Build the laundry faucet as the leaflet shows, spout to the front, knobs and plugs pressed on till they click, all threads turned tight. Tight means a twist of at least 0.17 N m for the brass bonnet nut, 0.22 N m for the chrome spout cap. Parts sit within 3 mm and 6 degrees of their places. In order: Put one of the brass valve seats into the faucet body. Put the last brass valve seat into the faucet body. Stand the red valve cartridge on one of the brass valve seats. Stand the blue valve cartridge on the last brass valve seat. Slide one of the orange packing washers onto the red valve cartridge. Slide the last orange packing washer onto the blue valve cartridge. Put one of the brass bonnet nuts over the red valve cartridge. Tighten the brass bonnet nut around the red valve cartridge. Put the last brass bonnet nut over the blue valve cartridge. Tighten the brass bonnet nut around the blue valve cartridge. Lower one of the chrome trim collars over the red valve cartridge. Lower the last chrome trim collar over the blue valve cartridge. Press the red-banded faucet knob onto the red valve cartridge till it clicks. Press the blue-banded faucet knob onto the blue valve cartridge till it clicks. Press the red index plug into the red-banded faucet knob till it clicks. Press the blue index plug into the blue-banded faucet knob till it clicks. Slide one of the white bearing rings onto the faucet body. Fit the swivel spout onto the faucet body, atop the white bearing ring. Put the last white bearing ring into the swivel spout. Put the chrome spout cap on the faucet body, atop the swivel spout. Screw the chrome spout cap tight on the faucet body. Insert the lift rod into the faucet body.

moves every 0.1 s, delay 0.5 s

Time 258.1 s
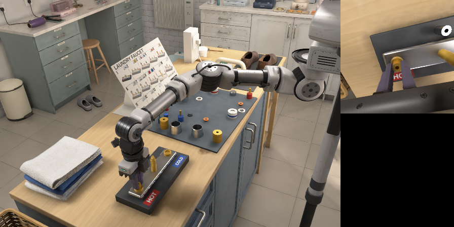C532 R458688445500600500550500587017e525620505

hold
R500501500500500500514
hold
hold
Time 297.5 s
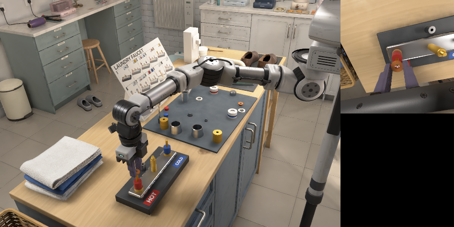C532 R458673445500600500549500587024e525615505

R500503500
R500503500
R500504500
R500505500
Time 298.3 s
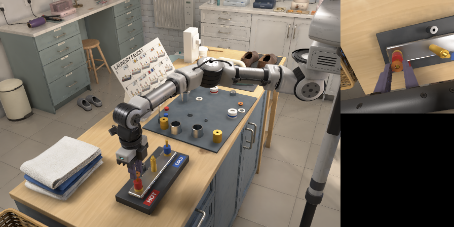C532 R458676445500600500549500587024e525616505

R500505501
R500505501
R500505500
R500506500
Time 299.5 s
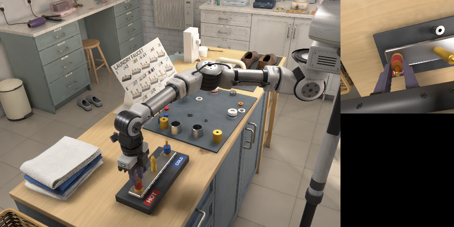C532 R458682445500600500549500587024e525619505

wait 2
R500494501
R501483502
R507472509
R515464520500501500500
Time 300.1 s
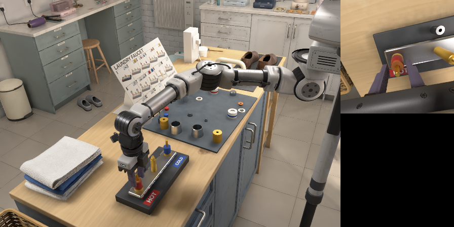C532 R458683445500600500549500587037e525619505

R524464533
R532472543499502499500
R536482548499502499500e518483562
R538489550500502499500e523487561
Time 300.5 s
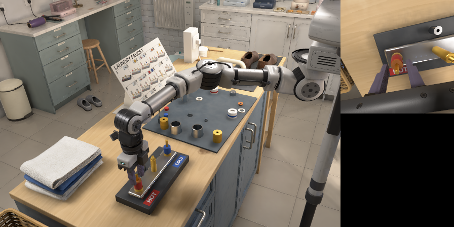C532 R459680445500600500549500587037e525618506

R539493551
R539497551500502499500
R539500551
R539503551500502499500e536504553
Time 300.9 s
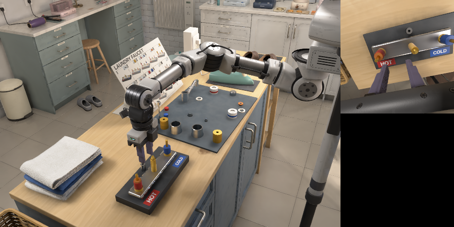C532 R469665458499600500551500586037e530607524

R539505551e537516552
R539507552500501499500e541514547
R539508551500502499500e547508543
R538508551e551507539
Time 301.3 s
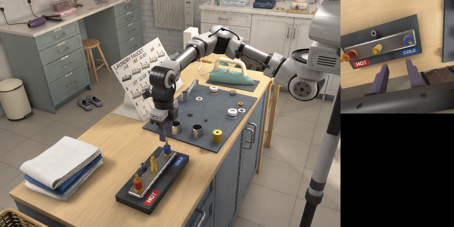C532 R486662479499600500553501585037e542601550

R538509551500502499500
R538511551
R538512550500502500500
R538513549
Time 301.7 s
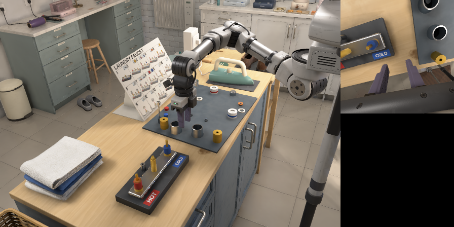C532 R504664501499600500555501584037e560605571

R538513549500502499500
R537514550e567507509
R537515549500502500500e567507502
R537516549
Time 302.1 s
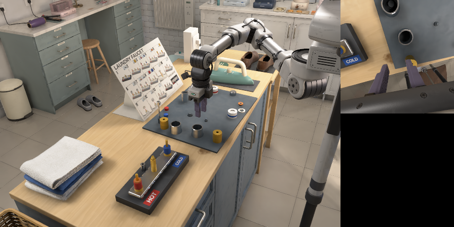C532 R522668522500600500557500582037e585608586

R537517548501501500500
R536518548501502499500
R536520548
R536521548500502500500
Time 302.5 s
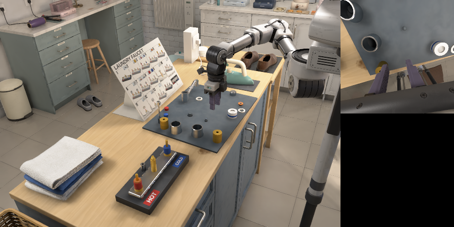C532 R539674543500600499559501581037e615612592

R534522545
R530523540
R523522532501501499500
R515517521e514510493
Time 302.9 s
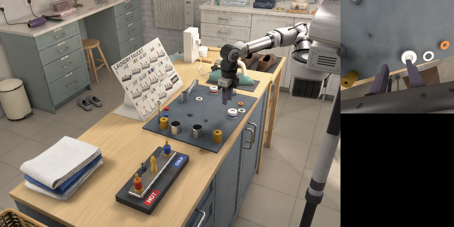C532 R557682564500600500561500579037e643617588

R509512511500501500500
R504508505
R501505502
hold
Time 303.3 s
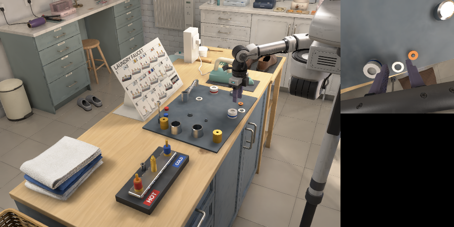C532 R572691582500600499563501578037e662623580

hold
hold
R500506499
R501511499
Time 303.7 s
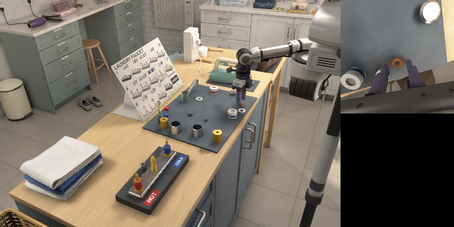C532 R577697589500600500564500577037e666627578

R500508499
R500503500
hold
R500500500
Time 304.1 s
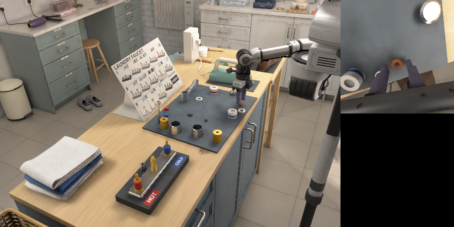C532 R578698589500600500564500577037e666627578

R500500500500500500463
hold
hold
hold
hold
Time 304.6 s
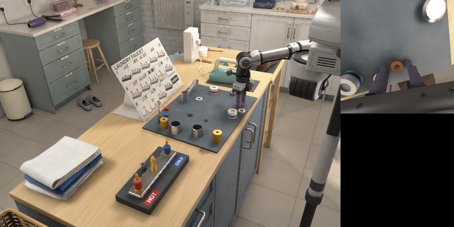C532 R578701588500600500564500577037e666628578

hold
R500498500
R500491499
R498484497
R489478488500499500500
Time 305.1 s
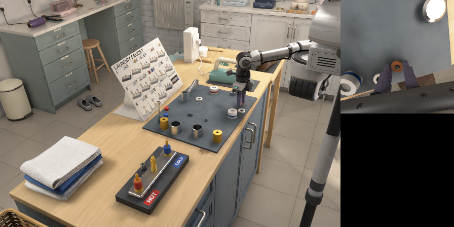C532 R578701588500600500564500577024e666628578

R479474477
R470474465500498500500
R463477457500498500500
R460480454500498500500e450491521
R460481453500498500500
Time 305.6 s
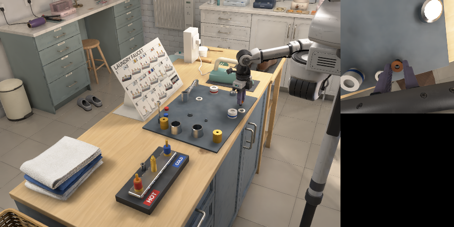C532 R577697588500600500564500577024e666627578

R459483453499498500500
R459485452499497500500
R459486452500497500500
R459487452500498500500
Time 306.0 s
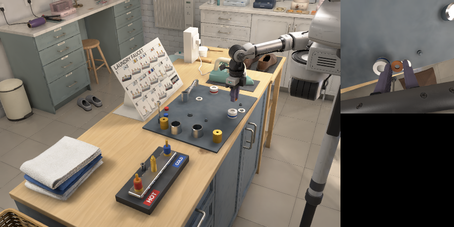C532 R564686574500600501562500579024e653620585

R458488452500498500500
R458489452500498501500
R458490452499498501500
R458490452499497501500
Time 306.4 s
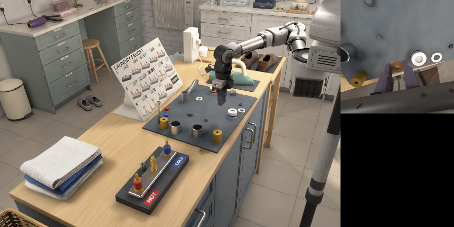C532 R545679554500600500559500581024e627615592

R458492452500497500500e439498471
R457493451500498500500
R457495451500498501500
R458497452500497501500
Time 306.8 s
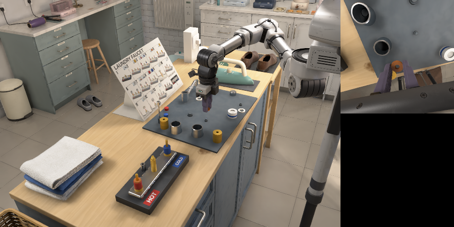C532 R526673534501600501556499583024e596610590

R461501455
R464505460500498501500
R474508471
R484510482
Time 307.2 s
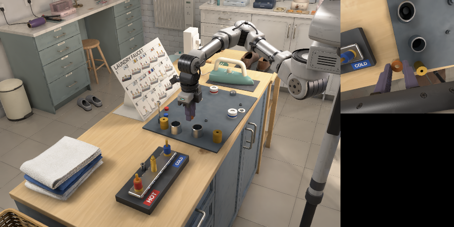C532 R507670513501600500553499585024e568608578

R492509492
R496506498
R499503500500499500500
hold
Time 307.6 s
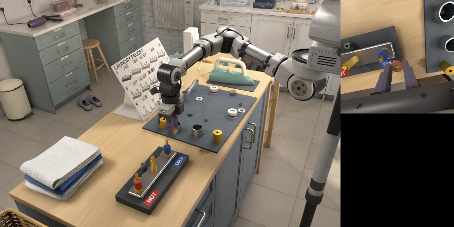C532 R489670494501600500550499586024e548609561

R500500500500500500500
hold
hold
R500501501
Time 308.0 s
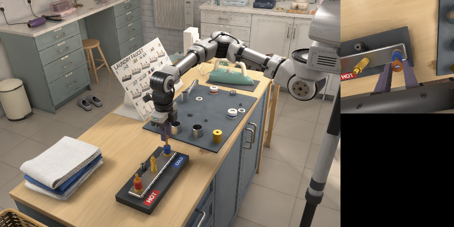C532 R484673489500600500550500587024e543611556

R500502501
R500503500
R500504500
R500503500
R501503500
hold
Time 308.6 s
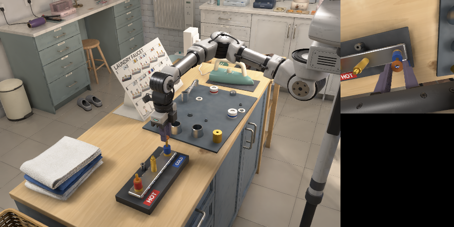C532 R484673489500600500549500587024e543611556

R500502500
R499503500
R500505499
R500506499
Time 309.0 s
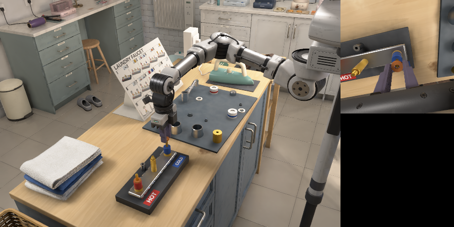C532 R484675490500600500549500587024e543612556

R500506500
R500505500
R500505500
R500505500
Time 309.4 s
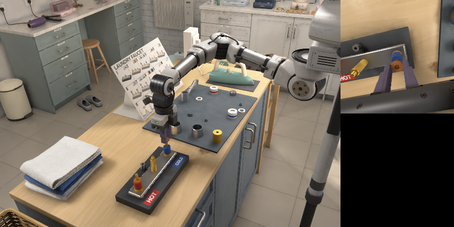C532 R484676490500600500549500587024e543612556

R500506500
R500505500
R500505500
R500505500
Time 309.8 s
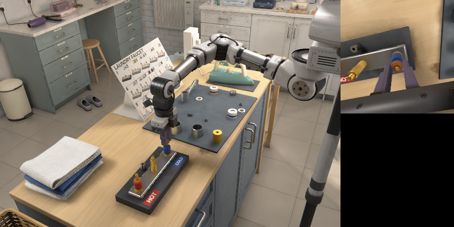C532 R484678489500600500549500587024e543613556

R500505500
R500504500
hold
R500501500
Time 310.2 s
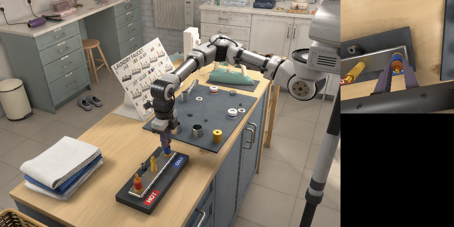C532 R484681489500600500549500587024e543614556

hold
hold
R500501500500500500527
hold
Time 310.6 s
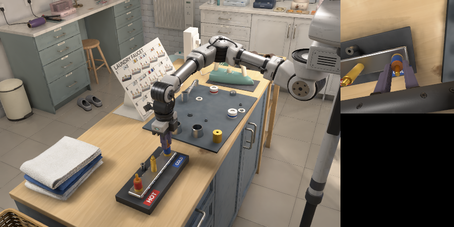C532 R484683489500600500549500587024e542615556

hold
hold
hold
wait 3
R500494500
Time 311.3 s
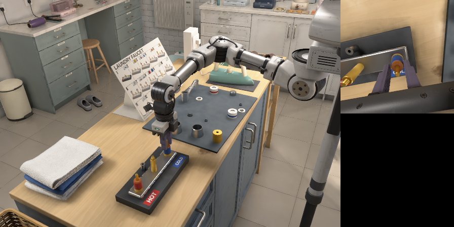C532 R484683489500600500550500587035e542615556

R500483501
R499474511500501500500
R497469528500503500500
R495474545500505500500e520492523
R495484557500505500500
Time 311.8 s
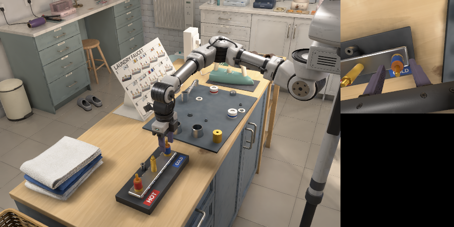C532 R484683489500600500549500587051e542615556

R495496562500506499500
R494504563500506499500
R494511562500506500500
R494517561500506500500
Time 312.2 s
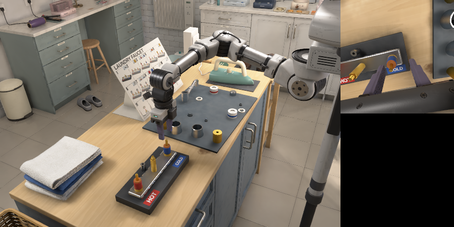C532 R483671497500600500552500585051e546611559

R495524555500506500500
R496531545500505500500
R497531531501503500500
R499526516
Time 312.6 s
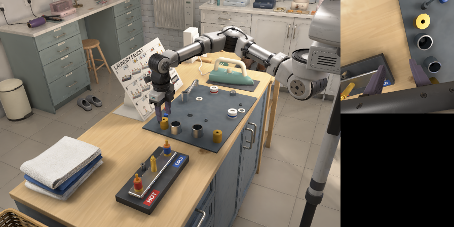C532 R482670524500600500559500580051e557611571

R499518507
R500511502
R500505501500501501500
hold
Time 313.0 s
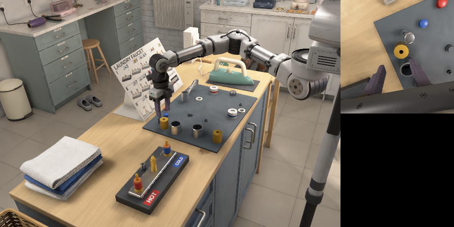C532 R481682547500600499566500575051e564617578

R500500500500500500500
hold
hold
R500508500500503500500
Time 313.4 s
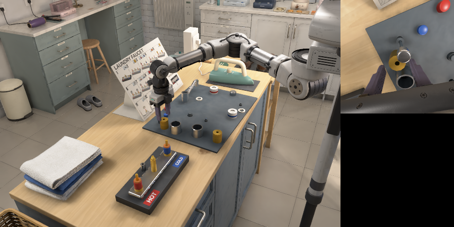C532 R481689550500600500566500575051e565621579

R501515500500506500500
R501519500500505500500
R500518500
R500511500
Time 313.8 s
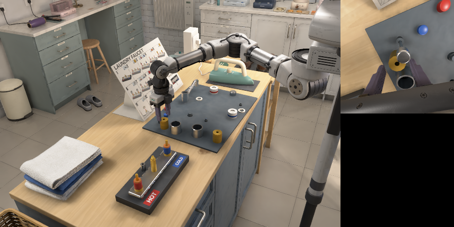C532 R481689550500600500566500575051e565621579

R500504500
hold
hold
R500500500500500500460
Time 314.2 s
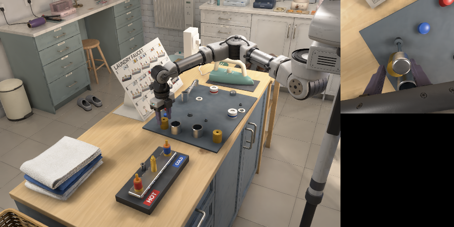C532 R481695550500600500571500571051e565623579

R500500500500500500460
R500500500500500500460
hold
R500500500500500500460
hold
R500493500
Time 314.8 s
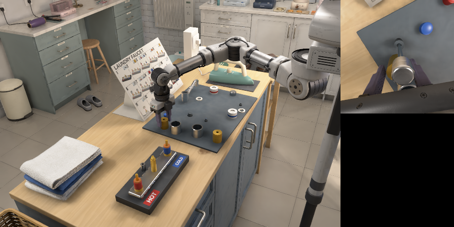C532 R481697550500600500571500571051e565625579

R500482499500499500500
R499470491500492500500
R496462477500480500500
R493463464500469500500
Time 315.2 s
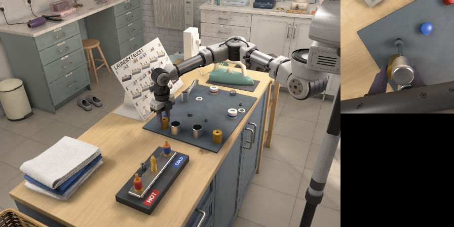C532 R481697550500600500571500571037e565625579

R492469457500464500500
R492476455500462500500
R492480455500461500500
R492483455499461500500
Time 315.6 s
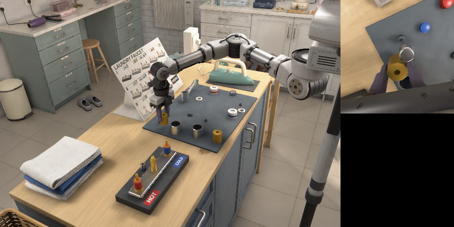C532 R481688547500600500564500577037e565621579

R493486455499462499500
R493487455500462500500
R492488455500462500500
R492489455500461500500
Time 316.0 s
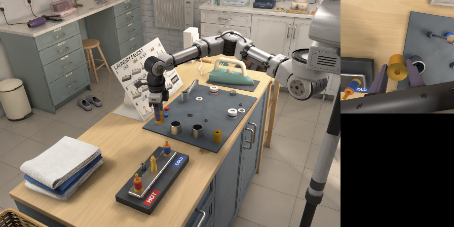C532 R476675528500600500514500599037e557616572

R492490455499461500500
R492491455499462500500
R493493455500462500500
R493494455500461500500
